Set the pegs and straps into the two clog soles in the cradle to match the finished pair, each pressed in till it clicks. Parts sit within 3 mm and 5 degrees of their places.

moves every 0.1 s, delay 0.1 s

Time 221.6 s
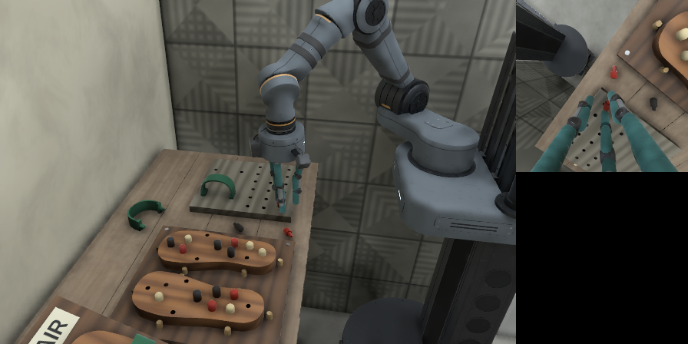C532 R516652458508600502465505407035e552546482

R463500545500551500500
R464501543500548499500
R468503538500542499500e483515522
R479509525500528500500
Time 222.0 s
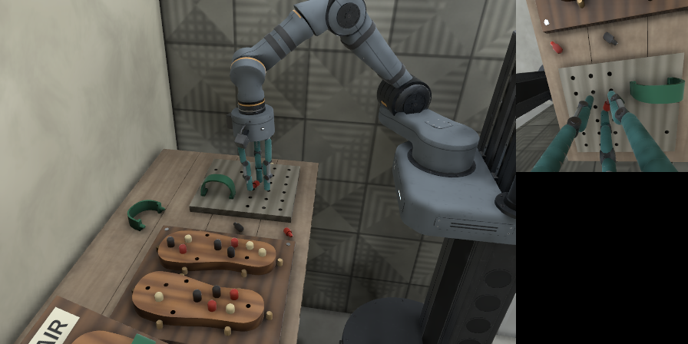C532 R500651478507600495410504458035e544550493

R490514513500514500500
R496511503500504501500
R499505500501501501510
hold
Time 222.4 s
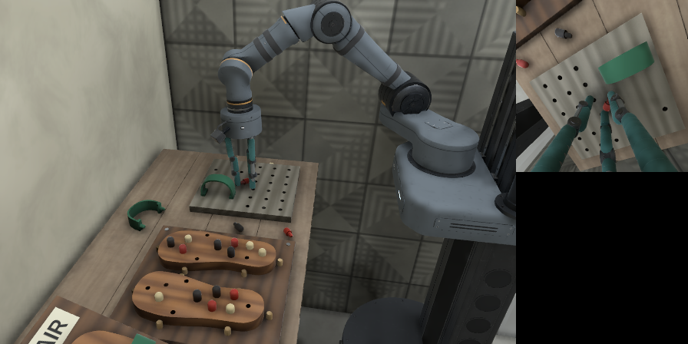C532 R492656487506599491400506492035e539555498

hold
hold
R500498499
R500491499
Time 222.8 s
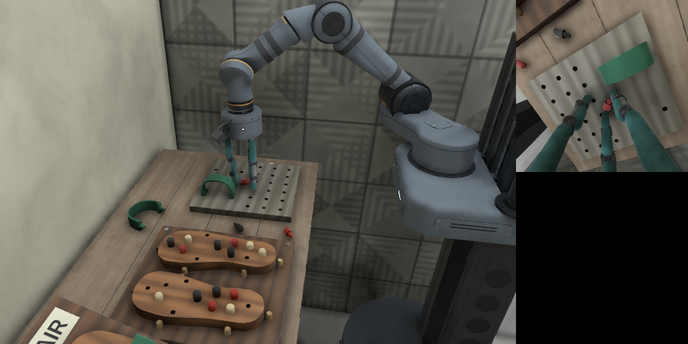C532 R492656487506600492400505493045e540555497

R500482500500501500500
R501475503502510500500
R502474506504520501500
R503483507505527502500
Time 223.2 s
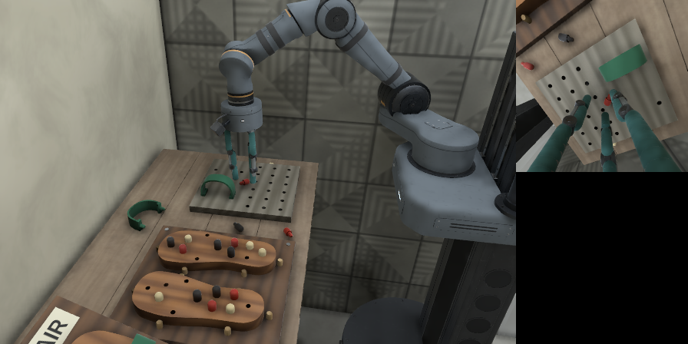C532 R492651487505600492400505495045e542552497

R503495508506529502485
R502504508505523501500
R501508506503516501500
R501506503501508501500
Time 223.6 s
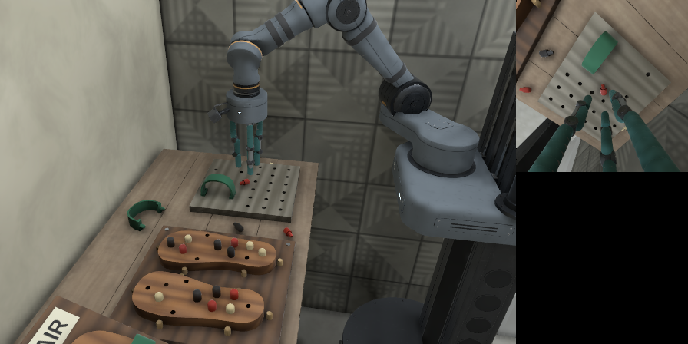C532 R494646491501600500407501536038e547548497

R501502501
R500500500500500500500
hold
hold
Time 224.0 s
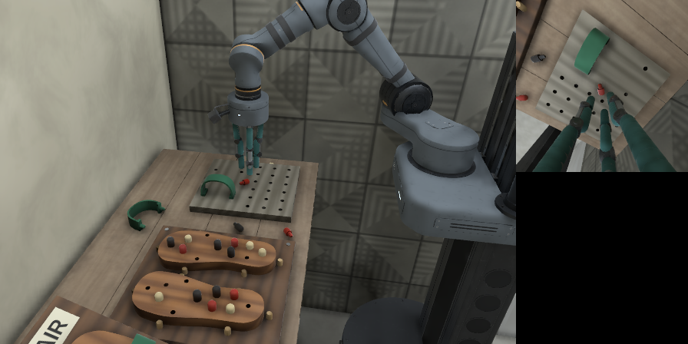C532 R494647492500600500410500543030e547549497

hold
R500511500500502500500
R499521500500504500500
R499523500
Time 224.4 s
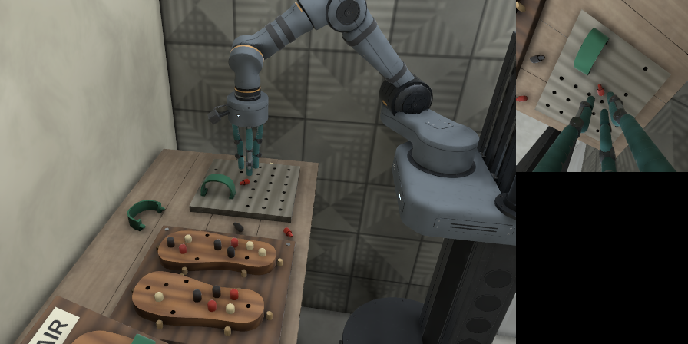C532 R494649492500600501410500544030e546549497

R500518500
R501510500
R500503500500500501487
hold
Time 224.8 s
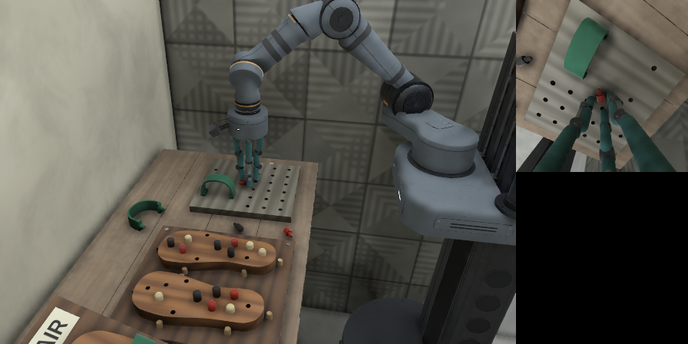C532 R494657492500600501411500546030e544553497

hold
hold
hold
hold
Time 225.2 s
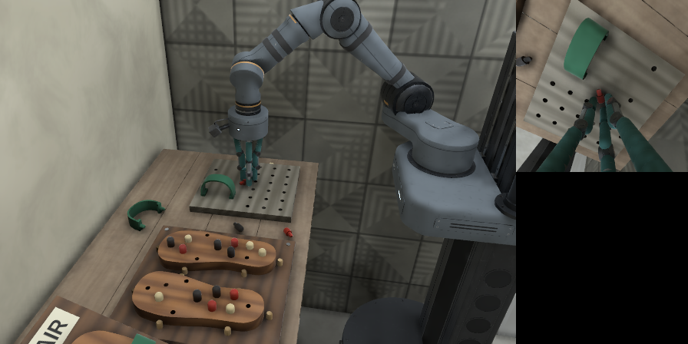C532 R494657492499600501411499546019e544552497

R500498500
R500488498500499499500
R499477494502498499500
R495472479506492498500e499496482
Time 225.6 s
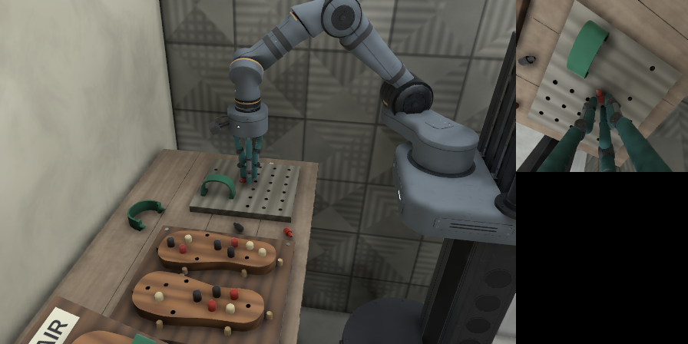C532 R494653491500600501411500546019e544552497

R492475462510486495500e487501466
R488485449513482493500
R486496444514480492500
R487502443514480490500
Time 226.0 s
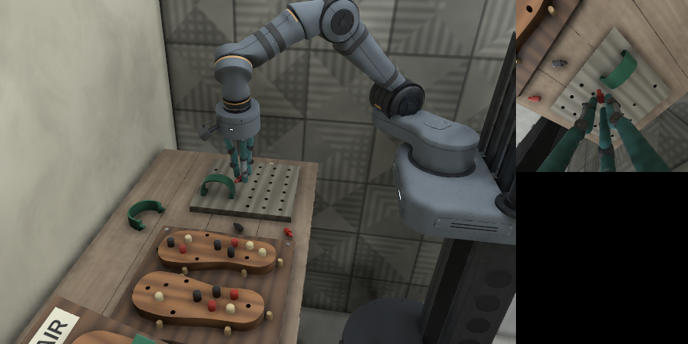C532 R490644474506599516403501526019e540551484

R488502443514480489500
R488501442514480489500
R488503444513481489500
R491510456510485490500
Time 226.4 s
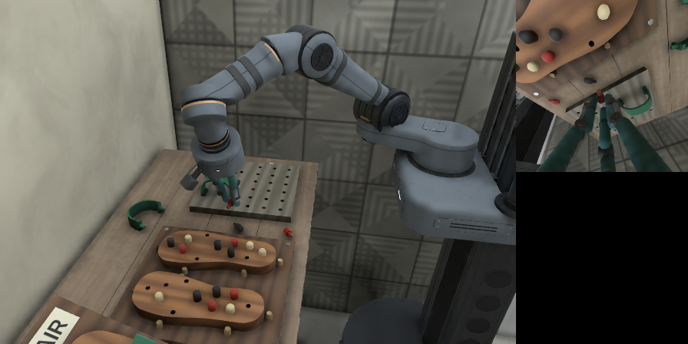C532 R485645453513593535401513501019e524561455

R494518471507490493500
R496520487504495497500
R498518496
R499510497
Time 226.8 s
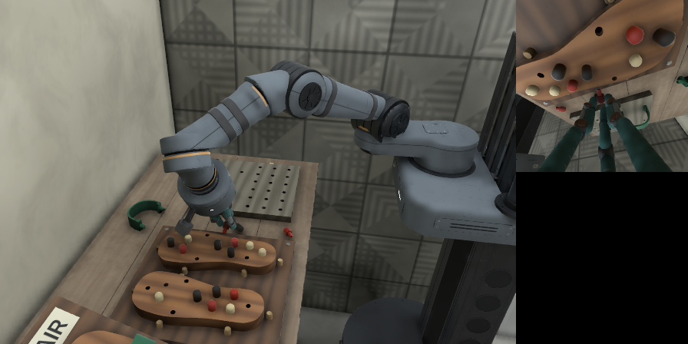C532 R482652439516586548404525488019e517572435

R498502495499500500500
R498497494496500501500
R499495497493500502500
R499494497487499505500
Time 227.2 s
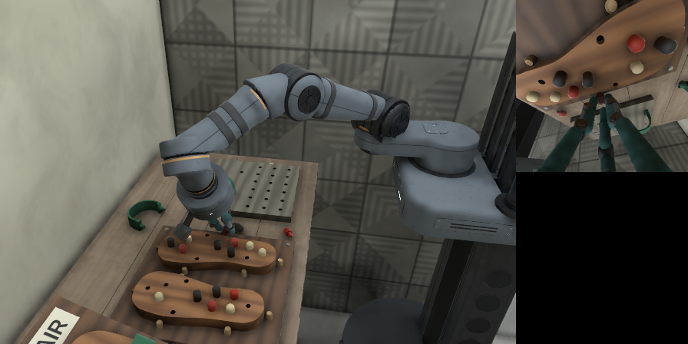C532 R481653437516588545404524487019e516573435

R498494496483500506500
R499495495483500506500
R499496495486500504500
R500492497492500502500
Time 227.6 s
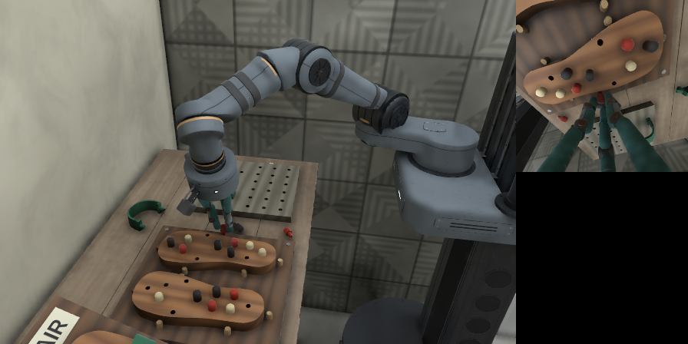C532 R480651436507597524402512483019e522565447

R499487499497499501500
R495487493499494500500
R489489485500487500500
R482490474501478501500
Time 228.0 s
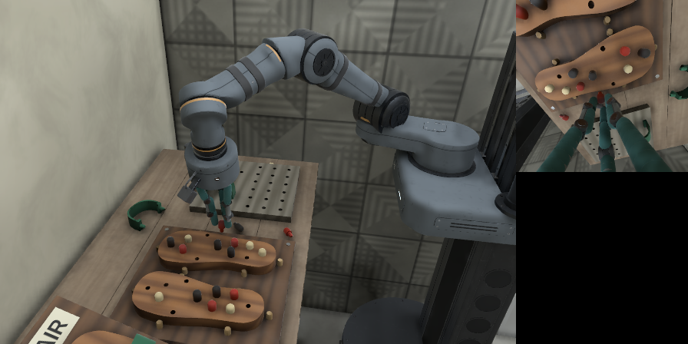C532 R479645434505598519403510476019e524562451

R477489465501470502500
R474491460501465502500
R473495459502462502500
R473500460504463502500
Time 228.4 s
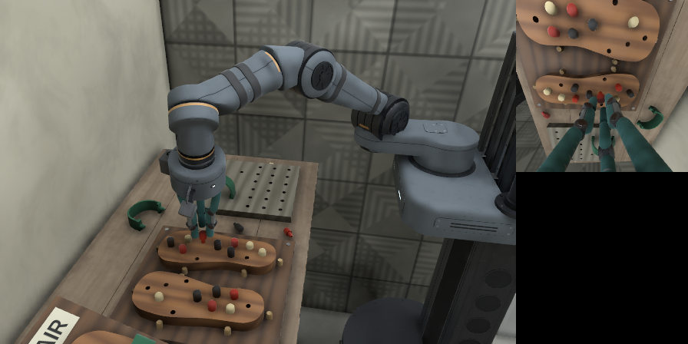C532 R469641418494598520424509435019e522564439

R473504461505465503500
R476508464504472503500
R479510469504479502500
R484510478503486501500
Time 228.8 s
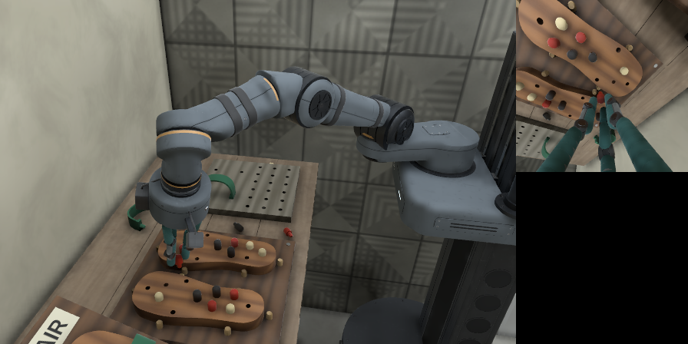C532 R458643402482596521461513409019e519571424

R488508485501492501500
R493504493500496501500
R498501498500499501500
hold
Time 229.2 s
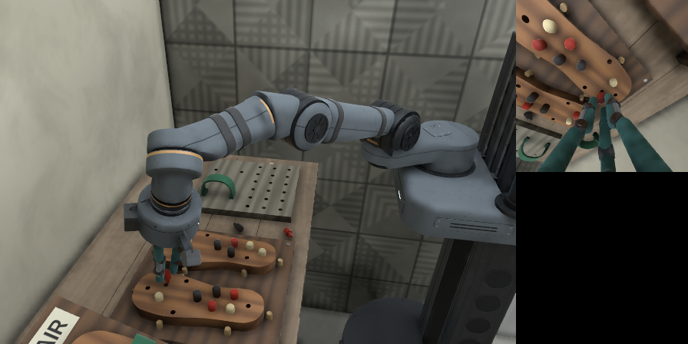C532 R454646397479595521472515405019e517578416

hold
hold
R497503500499500499495
R496506501498500498500
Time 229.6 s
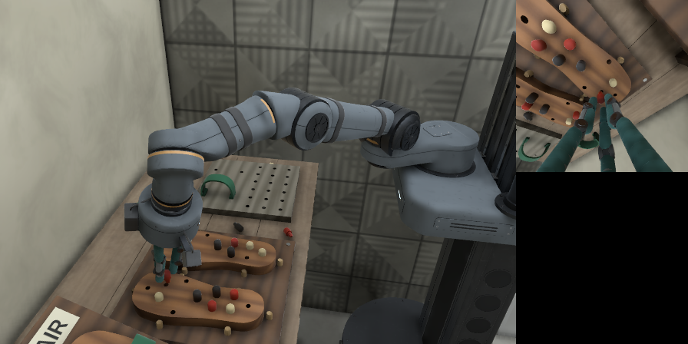C532 R454646397479595521471514405019e517578416

R496507502
R497506503
R499504501
R500503499
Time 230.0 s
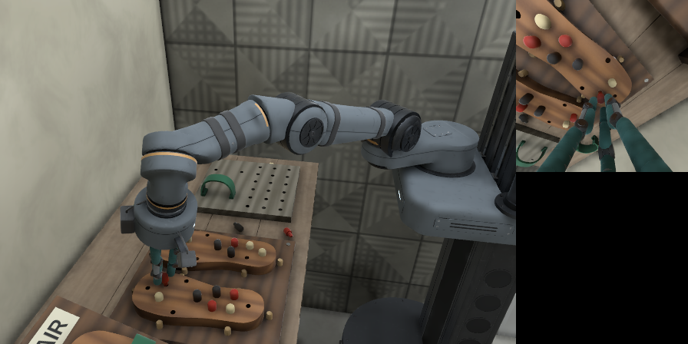C532 R453649398480596519471513405019e516580416

R500503499
hold
hold
R500505499500500500492
R500509499
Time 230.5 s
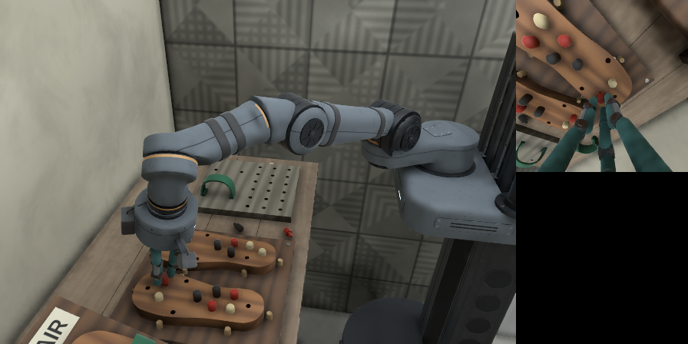C532 R453649398480596519471513405019e516581416

R500512499
R500515499
R500515499
hold
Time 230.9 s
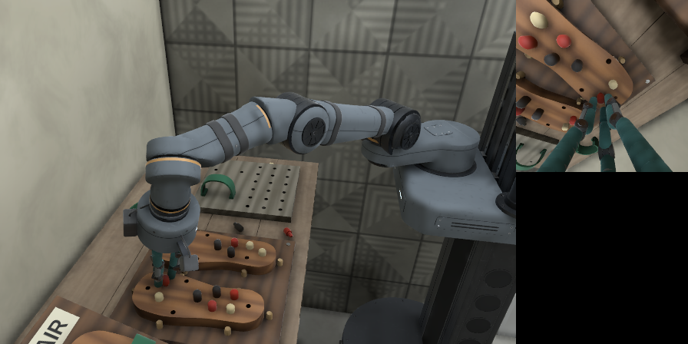C532 R453651398479596519471513405019e516581417

R500513499500500498500
hold
hold
R500515499
R499518499
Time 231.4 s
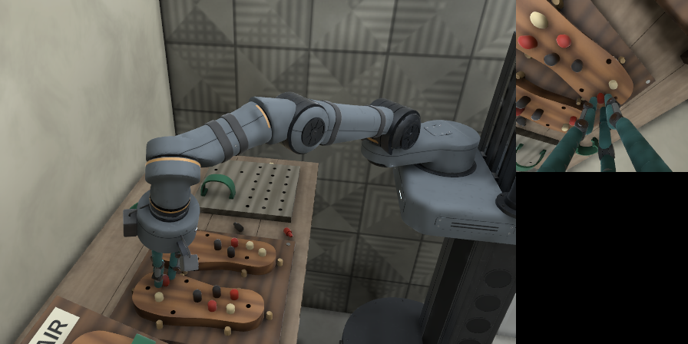C532 R453651398479596519471513405018e516581417

hold
hold
hold
R499506500500500500500
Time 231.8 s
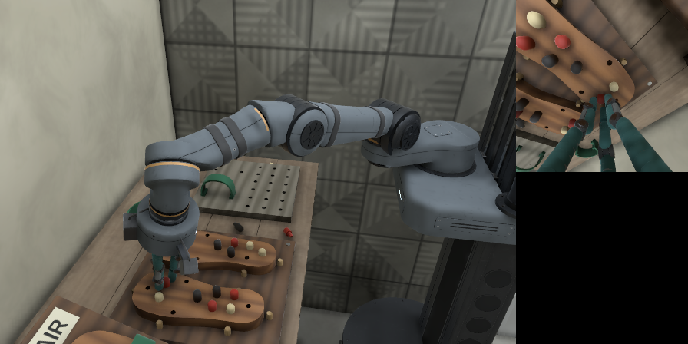C532 R453652398480596519472513405018e515582417

R499501500500500500510
R499500500500500500509
hold
hold
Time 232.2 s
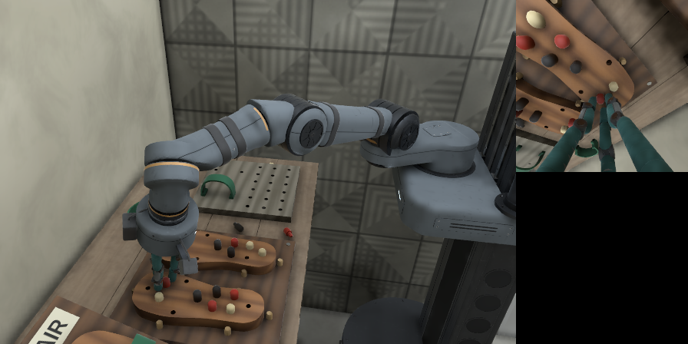C532 R453652398480596519472513405025e516581417

R500499500
R500491500
R502482502
R512480509498502499500e505482516
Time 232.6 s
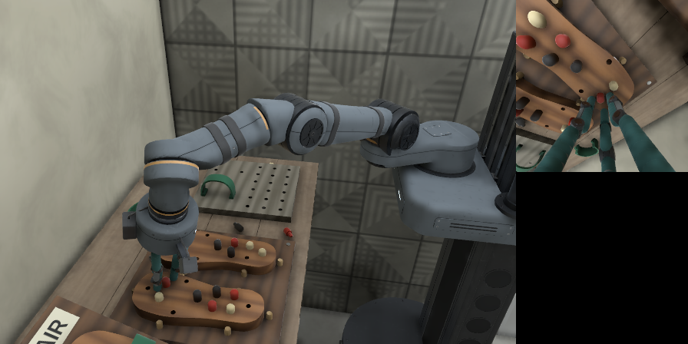C532 R453651398480596519472513405027e516581417

R523484519497504498503
R533491529496505497500
R541497533495506496500
R546500535494507495500
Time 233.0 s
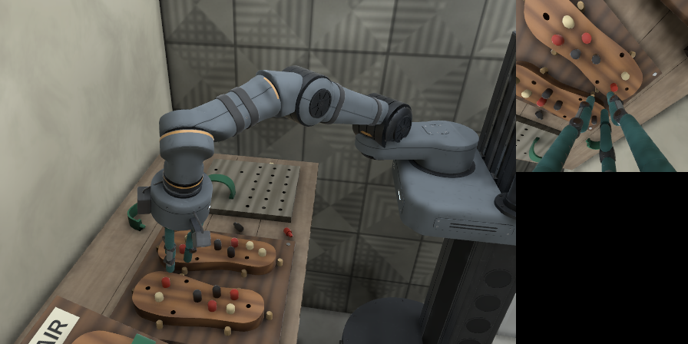C532 R461644405482597517468510406030e521570429

R546500535494507495500
R545500535495507495500
R545500534495507495500
R544501534495507495500
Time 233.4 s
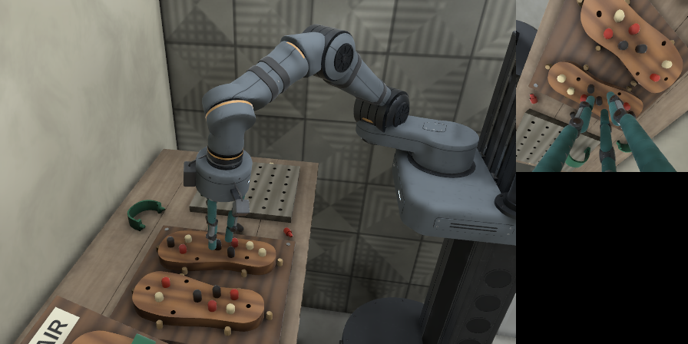C532 R481644419488599510459504409030e533557449

R543503534496506494500
R541507532496505495500
R540510530497505495500
R537512529498504496500
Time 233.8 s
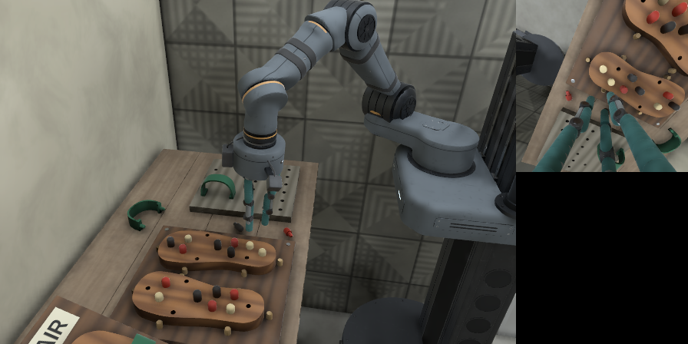C532 R499645434495600504451500413030e546549465

R532514525498503497500
R524512519498502497500
R517509513499502498500
R508505506
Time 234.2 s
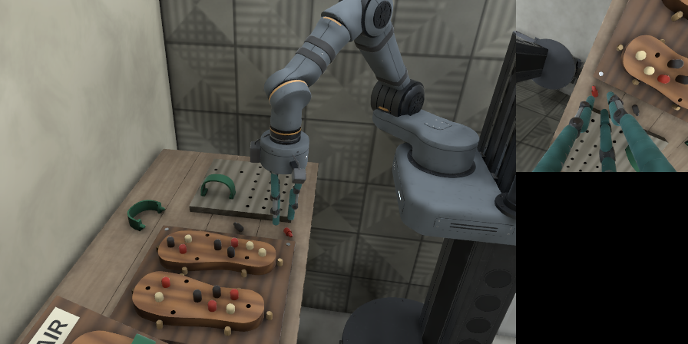C532 R513651444499600500447499415030e554546474

hold
R500500500
hold
hold
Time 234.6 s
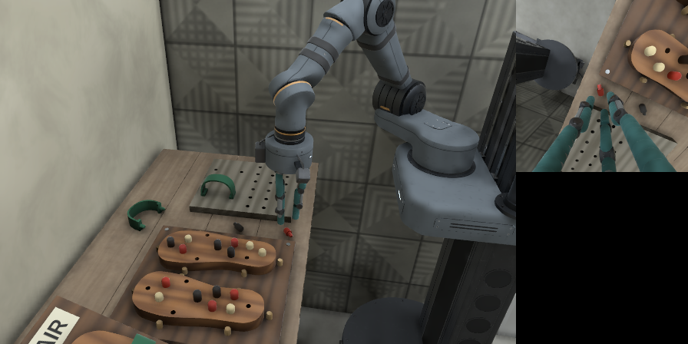C532 R516652446499600500446500416030e555545475

R500511501500501500500
R500522501500502500500e494513495
R500524501
R500518500
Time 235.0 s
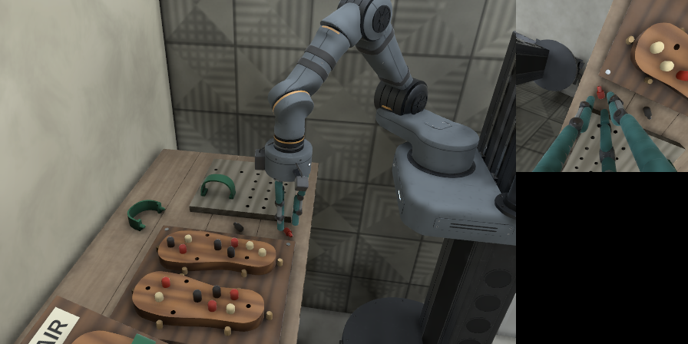C532 R516658446500600500445500417030e554548474

R500509500500500500500
R500503500500500500487
hold
hold
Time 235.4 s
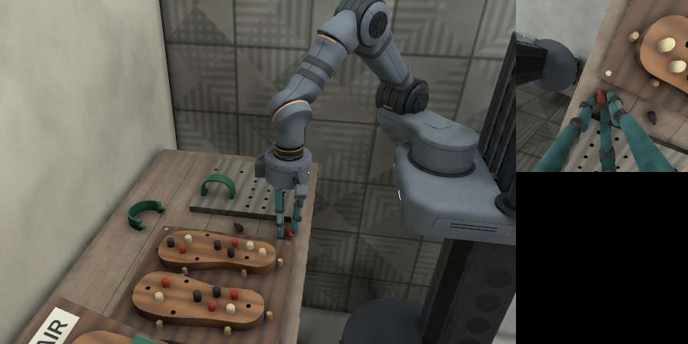C532 R516662446500600500445500417028e552550473

hold
R500498500
R499488500501501500500
R496477499502503499500
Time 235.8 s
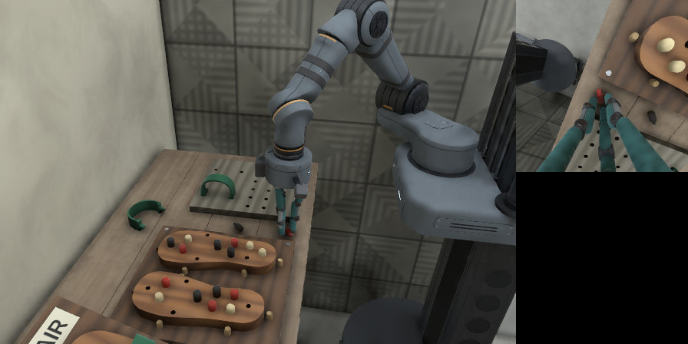C532 R516661446500600500445500417019e553550473

R485469496507510498500
R472466493512519497500
R460478489518527498500
R453491488523532499500
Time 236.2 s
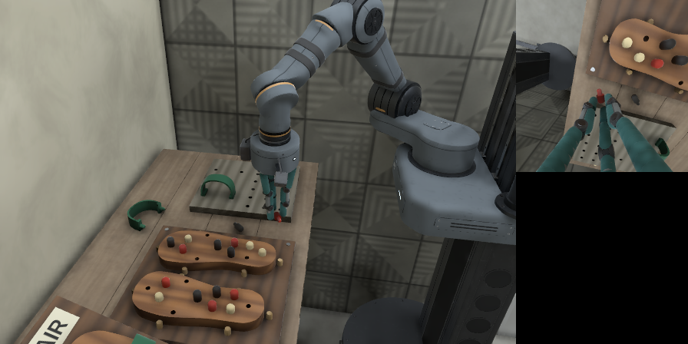C532 R507647444504599512429511430019e549548469

R452499487525532502500
R455502487525530504500
R466509490520524505500e459544450
R477515494514516505500
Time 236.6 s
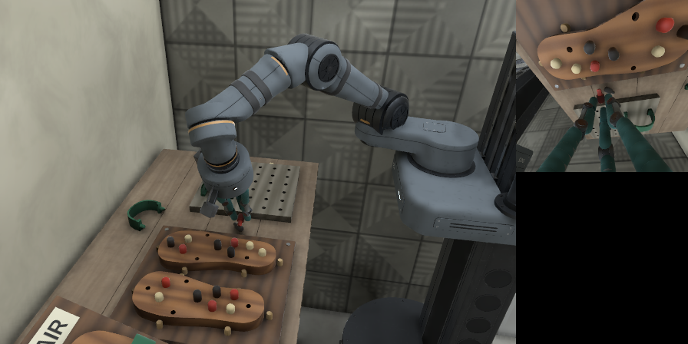C532 R488647439515590541407526476019e525563445

R488517499508507503500
R496515499
R498509496
R498502495
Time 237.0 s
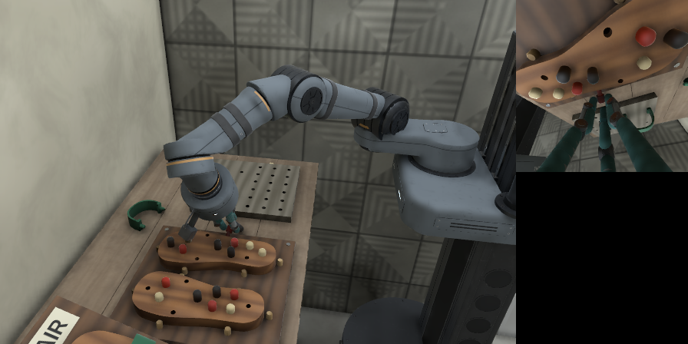C532 R483653438517586548404526488019e517574436

R498497495497500502500
R499495497493500503500
R499494496487499505500
R499495496483500506500
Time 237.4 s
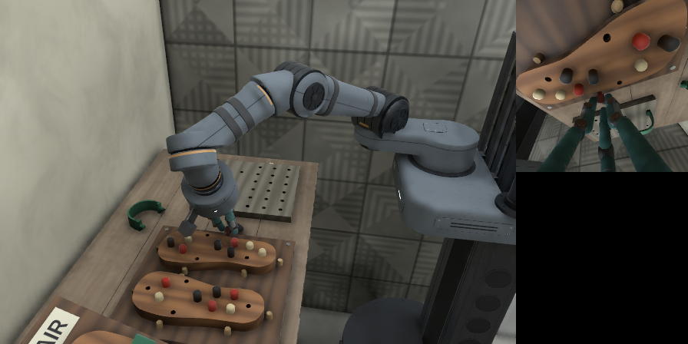C532 R483652436514590542403521486020e518573437

R499496496483500505500
R499497496486500504500
R499493497492500502500
R501487499497499501500
